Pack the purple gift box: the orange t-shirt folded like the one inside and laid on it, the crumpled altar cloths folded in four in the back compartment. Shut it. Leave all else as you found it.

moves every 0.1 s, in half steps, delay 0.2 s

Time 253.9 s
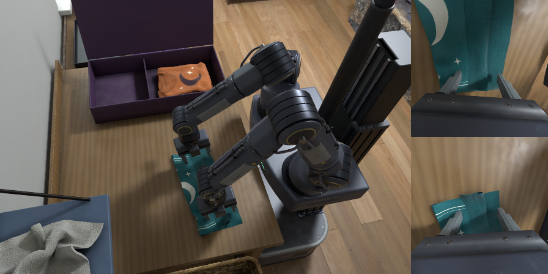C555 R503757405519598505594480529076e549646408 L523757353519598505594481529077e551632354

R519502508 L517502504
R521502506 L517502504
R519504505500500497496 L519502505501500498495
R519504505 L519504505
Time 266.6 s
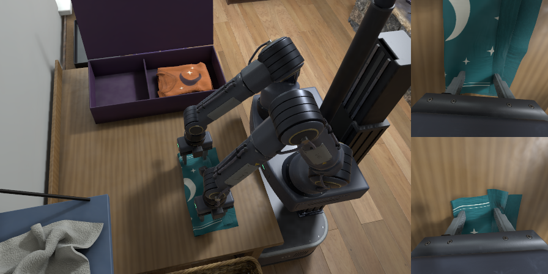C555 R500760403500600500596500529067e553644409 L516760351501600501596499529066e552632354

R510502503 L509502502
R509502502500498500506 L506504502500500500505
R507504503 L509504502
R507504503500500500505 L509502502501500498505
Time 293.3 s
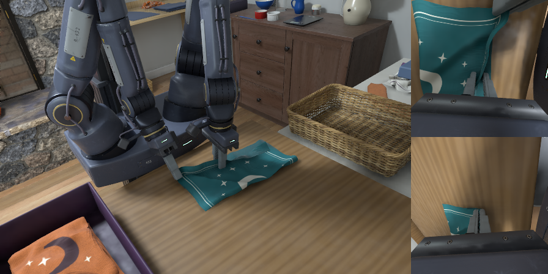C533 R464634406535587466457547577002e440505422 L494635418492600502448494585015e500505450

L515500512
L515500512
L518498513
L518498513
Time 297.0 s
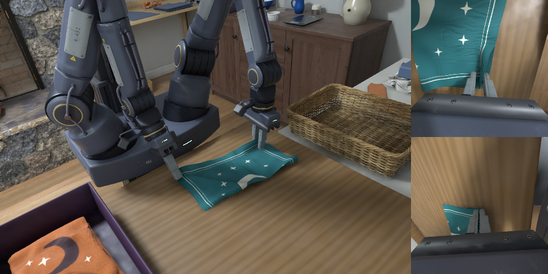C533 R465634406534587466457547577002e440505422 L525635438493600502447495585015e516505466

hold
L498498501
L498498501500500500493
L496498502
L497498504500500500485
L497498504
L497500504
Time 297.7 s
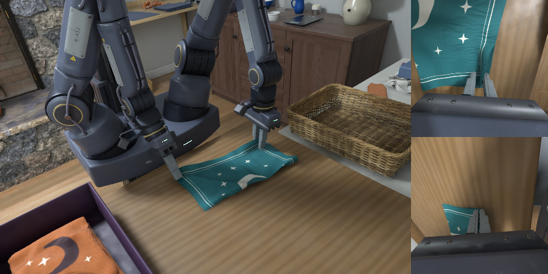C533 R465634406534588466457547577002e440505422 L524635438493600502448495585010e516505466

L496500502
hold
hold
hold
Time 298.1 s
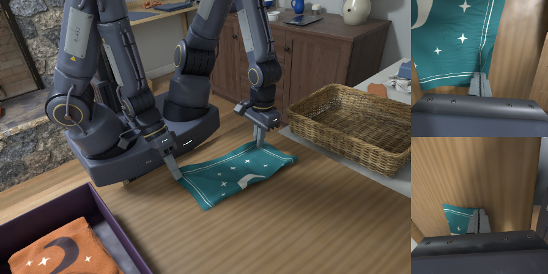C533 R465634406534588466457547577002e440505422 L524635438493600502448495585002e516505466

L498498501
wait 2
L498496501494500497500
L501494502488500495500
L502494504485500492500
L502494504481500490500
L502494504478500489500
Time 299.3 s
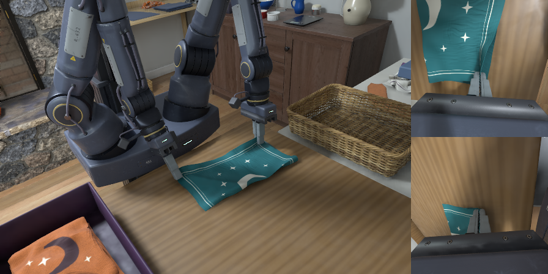C533 R465634406534588466457547577002e440505422 L525634439503598481448518584002e515502476

L502498508476502488500
L502500508477502490500
L501498506478502489500
L501498506481502490500
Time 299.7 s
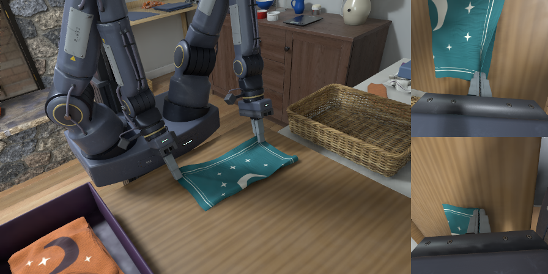C533 R465634406535588466457547577002e440505422 L526634440511593464452537579002e518504480

L498498505485502492500
Le517510507
L498498501497500499500
L498498501
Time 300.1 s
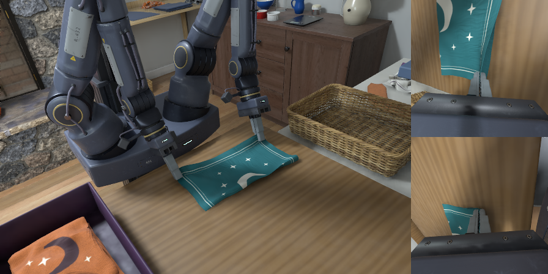C533 R465634406534588466457547577002e440505422 L526634442516586452456549575002e522506481

hold
hold
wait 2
L497500499
hold
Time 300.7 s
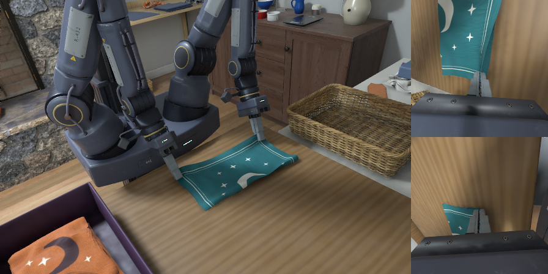C533 R465634406534588466457547577002e440505422 L526634442516586452455550574002e523506481

L497498499
hold
hold
R500498496499500498510 L501498497500500500510
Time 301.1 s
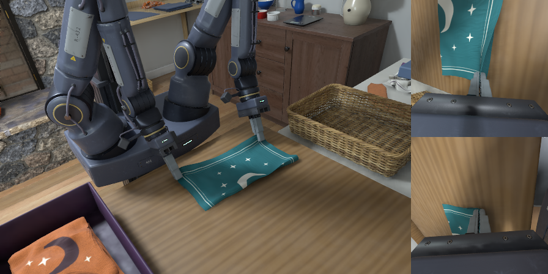C533 R465634406534588466457547577002e440505422 L526634441516586452455550574002e523506481

R503498489499500498512 L504498491500500500512
R503496489 L504496491
R503496492500500500519 L503494492499500498519
R501494497 L500492496
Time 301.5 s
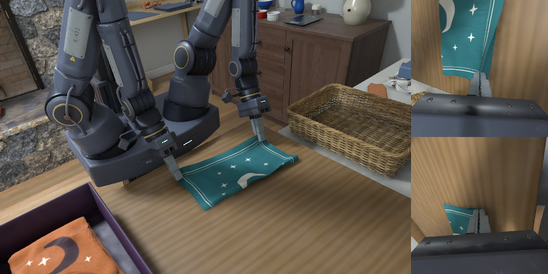C533 R465634404535587466458547577003e440505421 L527634440516586452455549575008e522506481

R501494497500500500507 L501494497500500500503
R499494498501500502500 L500494500503500501500
R496492500504500503500 L498492501504500503500
R495490503505502504500 L495490503506500503500
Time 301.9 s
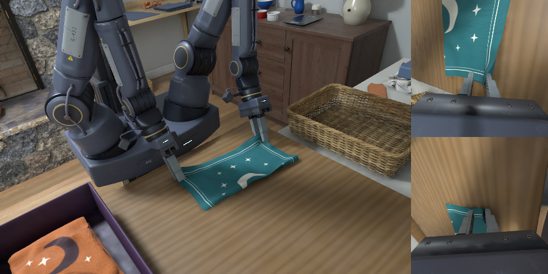C533 R466633403534588466457547577024e438504421 L528633439516587453455549575024e521505482

R492490506508502507500 L493488508508500503500
R491488509508500507500 L492486511511500503500
R489486513508500507500 L489486513511498503500
R483488515507502510500e474494581 L487486514509498504500
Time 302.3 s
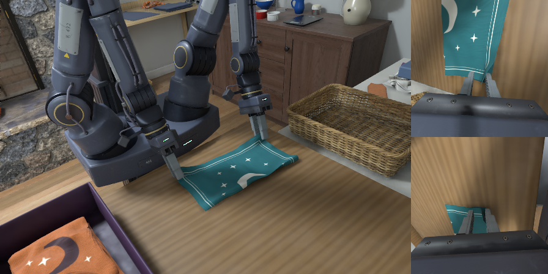C533 R465631404530591471456541580024e432501425 L527630441514590458454544577024e516502486

R487486518508502507500 L486484516509500504500
R496488513
R498494505 L495494503
hold
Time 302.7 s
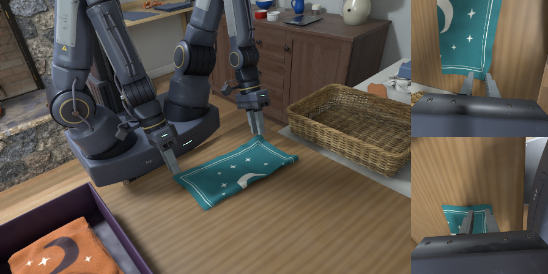C533 R463628408526593475455535582024e427500440 L525628443512592463453538580024e511500491

hold
L498500501
hold
R500498500501496502500 L499498498502502499500
R503494501502490504500 L500494491504508498500
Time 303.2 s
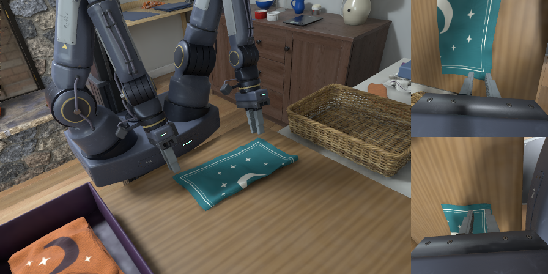C533 R463628407526593475455535582024e427500441 L525628443512592463453538580024e511500490

R505490502501484506503 L503490485508516498503
R506488503500480509500 L502488483510520497500
R509488504500476509505 L503488480510520497505
R511488503500474509500e497502511 L502488478510522497500
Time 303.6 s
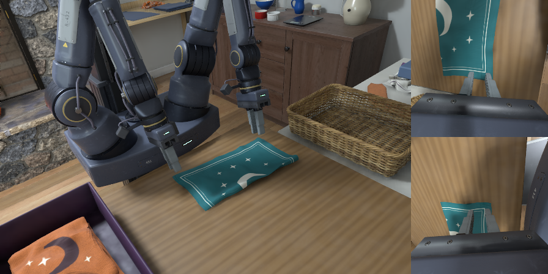C533 R464627408525594478447532578024e427503451 L525627441510594466459535585024e509500490

R512488505501474511500e496498497 L502488474512524496500
R513488507502472512500e498496492 L501488475513526495500
R514490506502470512504e503498492 L499490471513528495504
R517492507500470513500e507502496 L499492471513528495500
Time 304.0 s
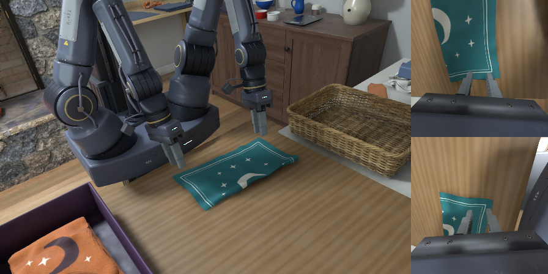C533 R466624409521596482431527567029e426502452 L526624436507596472475529592029e509499487

R518492509500468513503e509504500 L498492470513528495503
R519492510502466512500e513504500 L498492470513530495500
R519494510502466512500e517506498 L495492469515532494503
R522494511501464515500 L495494469515532494500
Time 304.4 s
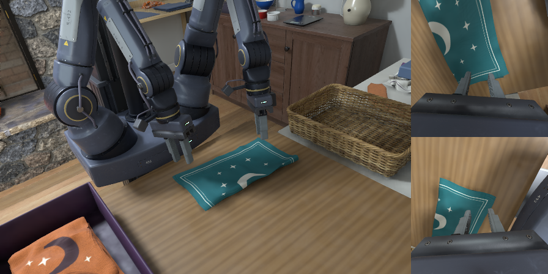C533 R470623410515598487415519549036e428503451 L526623430506598481496519598036e510500481

R523496513502464512504 L492498468513532495500
R523498513501464511500 L491498469512532496500
R523500515502464508500 L490500467510534497500
R523502515503464505500 L488500468507534501500
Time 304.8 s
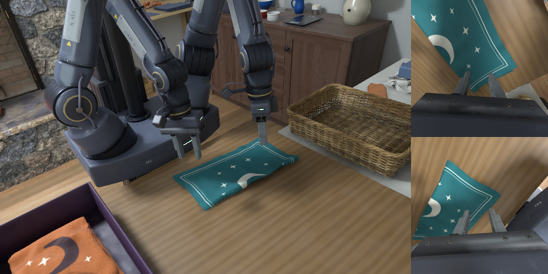C533 R475622413508599492404510526040e432504450 L525622423506599490520509598039e511501474

R526502516503462505500 L487504466505534502500
R527504518502464504500 L485504467503532501500
R527506518502464504500 L484506465503532501500
R525508518504466503500 L483506466503532501500
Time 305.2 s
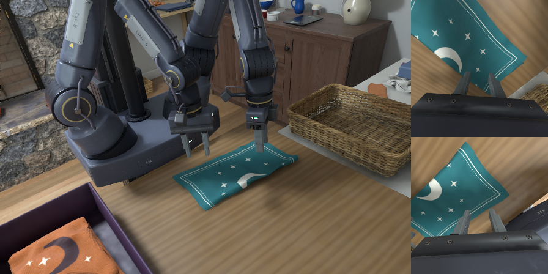C533 R481622416505600495400505499040e436505447 L523623416504600494543504590039e513503467

R525510518504466503500 L483508468505530502500
R527510518502468504500 L482510469505530502500
R527510518502470504500 L482512469503528501500
R525510518502472504500 L481510472503526501500
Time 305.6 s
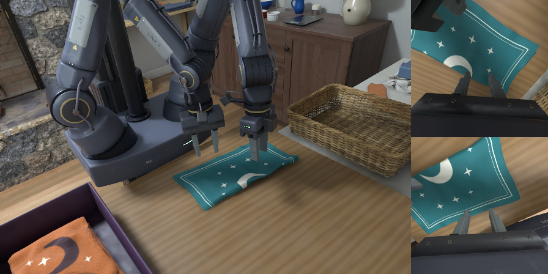C533 R487624419503600498403502474040e440507444 L520624409502600497562502578039e515506461

R523510518502472504500 L482510473503524501500
R522510516501474502500 L483510475503524501500e499512471
R521510514503478501500 L484510477502520499500
R515510512503482501500 L485508481502518499500
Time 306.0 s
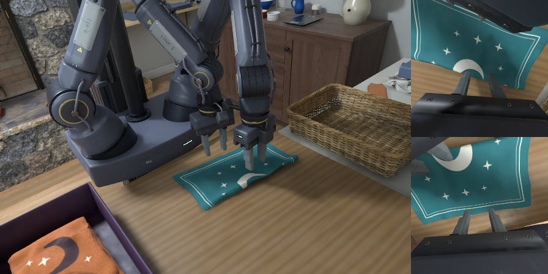C533 R493627423500600499411500455040e445509443 L516627403500600499576501565039e516509454

R512508510501486502500 L488506486501514502500
hold
L497500499
hold
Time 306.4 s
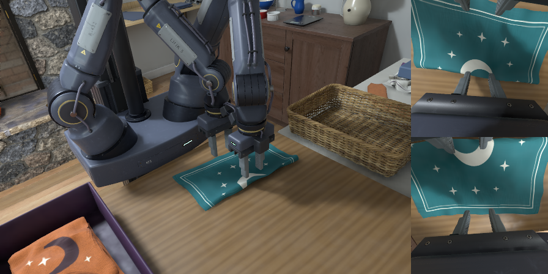C533 R496629425499600500417499444040e448511442 L514629399500600500583500556039e516511451

hold
hold
R498504501 L498504501
R499510498 L498510501
R499516498 L498514501
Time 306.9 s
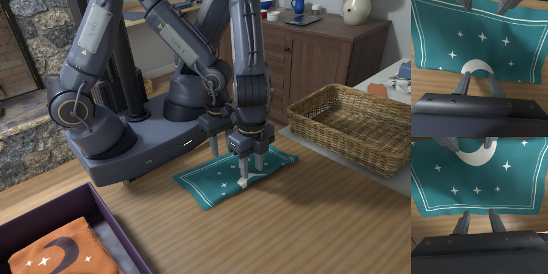C533 R496629425499600500417500444040e448511442 L514629399499600500583500556039e516511451

R499518498499500498500 L498516501
R500518500 L496518502501500497500
R498518501 L496518500
R500516500 L496516500
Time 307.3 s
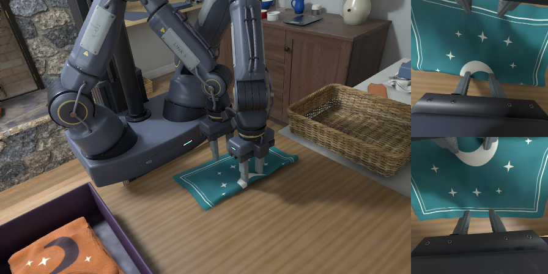C533 R496633425500600500417500444040e450513442 L514633400500600500583500556039e516513448

R499514498 L498514501
hold
hold
hold
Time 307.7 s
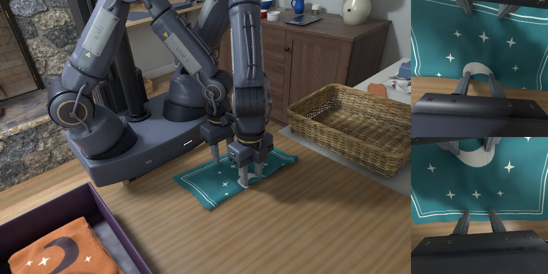C533 R497636424500600500417500444040e452515441 L514636400500600500583499556039e516514446

hold
R498500501 L498500501
R498502501 L498502501
R498504501 L498504501
R498506501 L498504501
R498506501502500499494 L498506501500500500495
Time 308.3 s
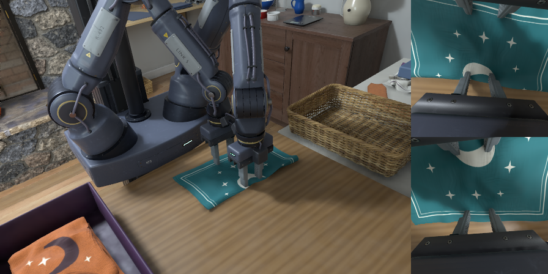C533 R497636424500600500417500445040e453515441 L514636400501600500583499556039e516514446

hold
L498504501
R498504501
hold
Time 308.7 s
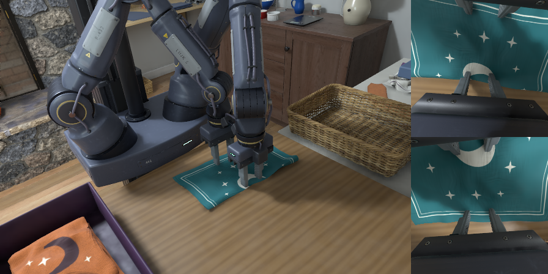C533 R497636424500600500417500445034e453515441 L513636399500600500583500556034e516515446

hold
R498502501499500498494 L499502503500500500494
hold
R498504501
hold
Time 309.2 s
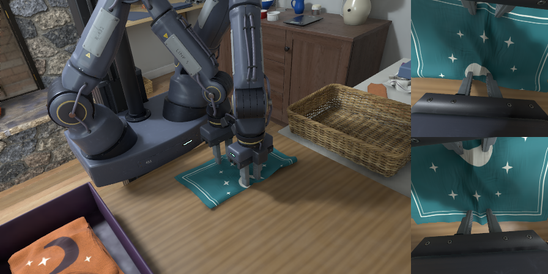C533 R497636424501600500417501445029e453515441 L514636399500600500583500556028e516515446

R498504501500500500494 L498504501502500499494
hold
R498502501
hold
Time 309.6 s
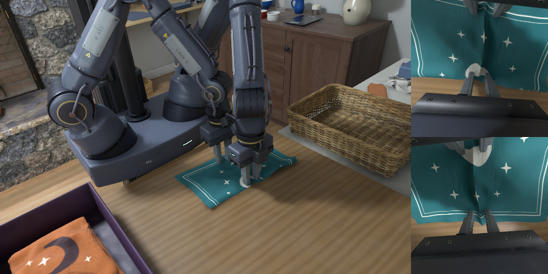C533 R497636424500600500417500445023e453515441 L514636399500600500583500556023e516515446

R498504501500500500494 L499502503500500500494
hold
L499504503
hold
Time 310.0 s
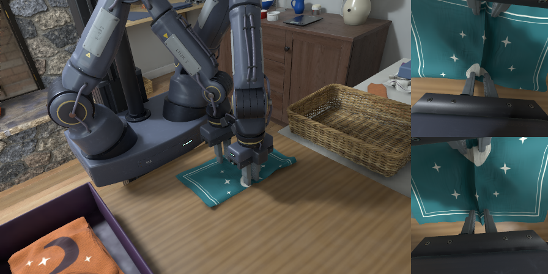C533 R497636424500600500417500445017e453515441 L514636399500600500583500556017e516515446

R498504501500500500494 L498504501500500500494
hold
hold
hold
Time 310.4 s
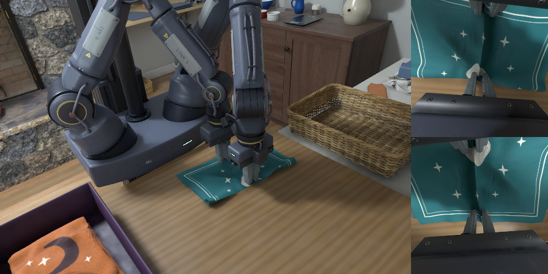C533 R497636424500600500417500445012e453515441 L514636399500600500583500556012e516515446

R496504502500500500496 L498502501502500499496
hold
L498504501
hold
R498504501500500500495
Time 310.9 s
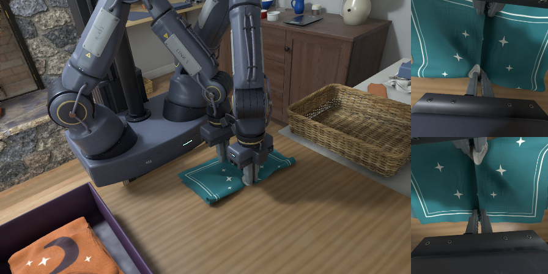C533 R497636424500600500417500445006e453515441 L514636399500600501583499556007e516515445

hold
hold
hold
hold
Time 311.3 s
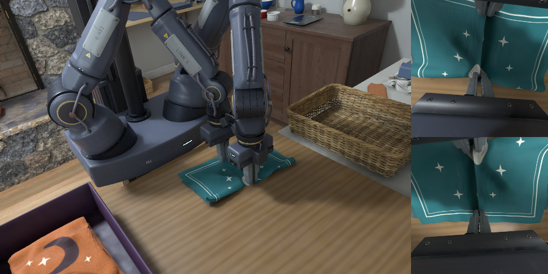C533 R497636424500600500417500445002e453515441 L514636399500600501583499556007e516515445

L499502503
hold
L498504501
hold
hold
hold
hold
hold
hold
hold
hold
hold
hold
hold
hold
hold
L499502503
hold
L498504501
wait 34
R496502502 L499500503498500501500
R496500502
R498500501498498501500 L499500503498500501495
L498500501
hold
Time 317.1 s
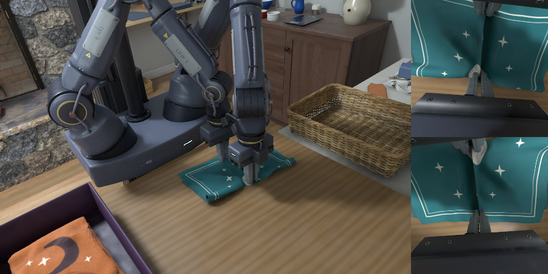C533 R497636424500600500417500444002e453515441 L514636400500600500583501556007e517515446

hold
hold
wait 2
R498494501 L498494501
R498488501 L498486501
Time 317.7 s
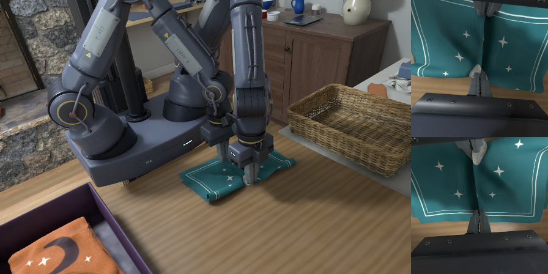C533 R497636424500600500417500444002e453515441 L514636400500600499583501556002e517515446

R498482501 L498480501
R496478500 L497478499
R497476499 L497478499
R497478499 L497478499
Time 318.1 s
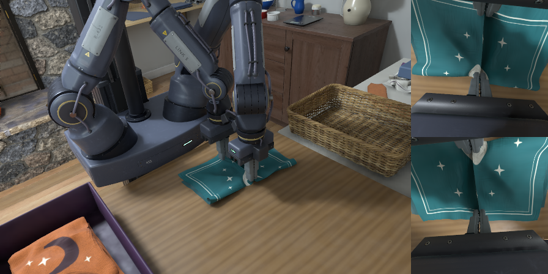C533 R496633425500600500417500444002e450513442 L514633400500600499583501556002e517513449

R498480501 L498480501
R498484501 L498482501
hold
R498496501
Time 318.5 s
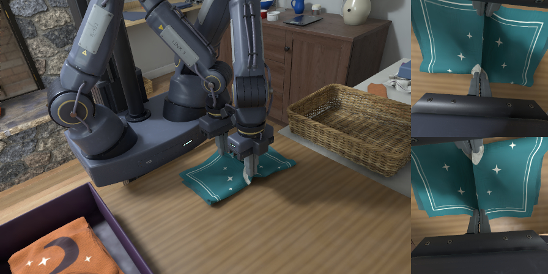C533 R496629424500600499417500444002e448511442 L514629400500600499583501556002e516511451

hold
hold
R498492501 L498490501
R498482501 L498482501
R498474501 L498474501501500497500
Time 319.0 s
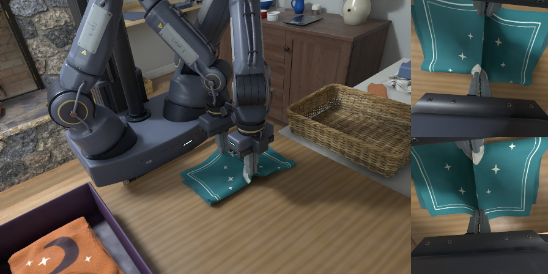C533 R496629424500600499417499444002e447511442 L514629400500600499583501556002e516511452

R498472501502502499500 L497470499
R497470499 L499468498
R498470501 L499470498
R498472501 L498472501
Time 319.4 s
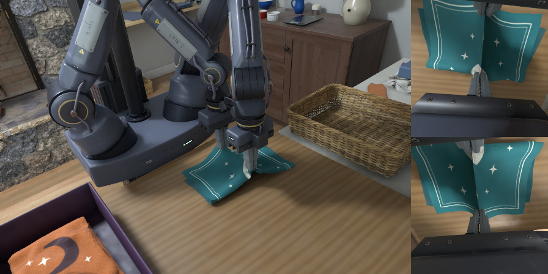C533 R496623425500600500417500445002e444508441 L514623400501600500583500556002e515509455

R498476501 L498478501
R498486501 L498486501
hold
hold
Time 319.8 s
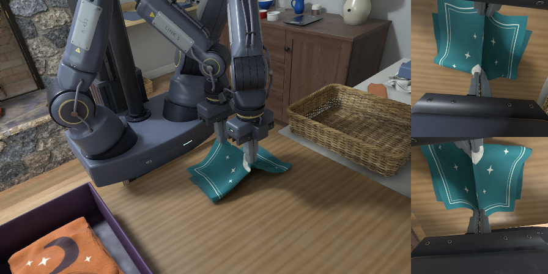C533 R496618424500600500417500445002e441507441 L514618399501600500583500556002e515507458

hold
R497494499 L498492501
R497486499 L498486501
R498480501 L497480499
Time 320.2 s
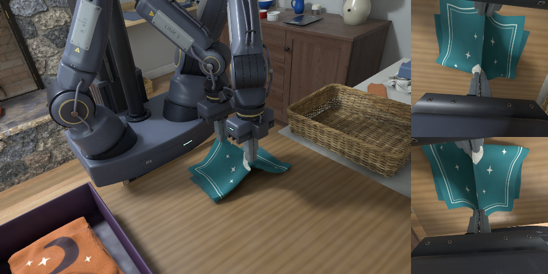C533 R497618424500600500417500445002e441507441 L514618400501600500583500556002e515507458

R496478502 L497478499
R496478502 L497476499
R498476501 L498476501
R498476501 L498476501
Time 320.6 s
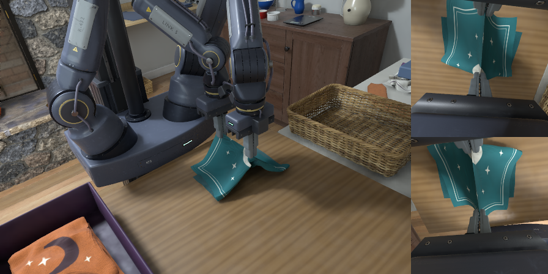C533 R496614424500600500417500445002e438505441 L514614399501600500583500556002e514506461

R498478501 L498478501501500502500
R496480502 L497480499
R498484501 L498484501
R498490501
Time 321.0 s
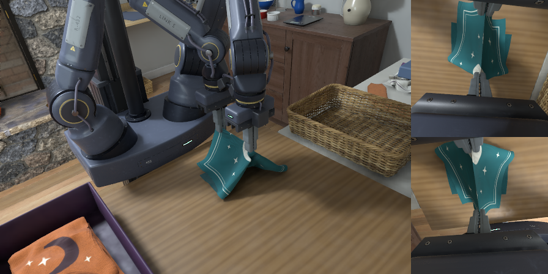C533 R496609425500600500417500445002e436504441 L514609399500600500583500556002e514505463

hold
hold
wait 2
R498504501 L497502499
R498510501 L497506499
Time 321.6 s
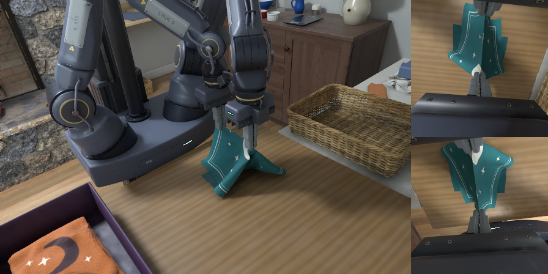C533 R496608425500600500417500445002e435503441 L514608399500600500583500556002e514505464

R498514501 L500510500
R496516502 L500514500
R498518501 L498516501
R497520499 L498516501499500498500
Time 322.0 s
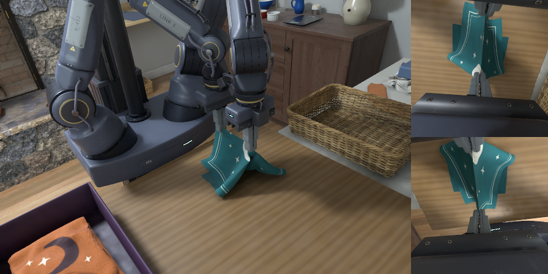C533 R497611425500600500417500445002e437504441 L514610399500600500583500556002e514505462

R497522499 L498516501
R498522501 L498518501
R496522502 L498518501
R498524501e514510509 L498518501
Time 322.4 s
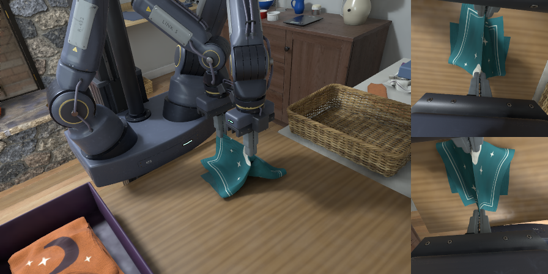C533 R497615424500600500417500445002e439506441 L514614399500600500583500556002e514506460

R498524501e515510508 L498518501
R498524501 L498518501
R498524501 L497520499
R497522499 L497518499
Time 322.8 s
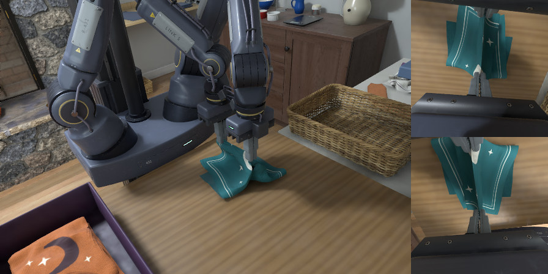C533 R497621424500600500417500445002e443508442 L514618399500600500583500556002e515508458

R498522501 L497516499
R498522501 L498516501e495504487
R498518501 L498516501
R496516500 L498514501
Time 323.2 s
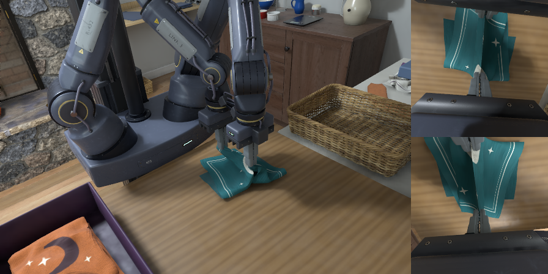C533 R497626424500600500417500444002e446510442 L514622399500600500583500556002e515509455

R498514501499500498500 L498510501
R498512501 L500508500
hold
R498502501
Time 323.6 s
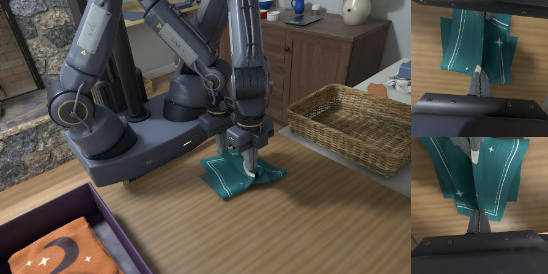C533 R497629424501600500417500444002e448511442 L514625399500600500583500556002e515510453

L497498499
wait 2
R496494502 L498494501
R496488502 L498490501
R498484501 L497486499
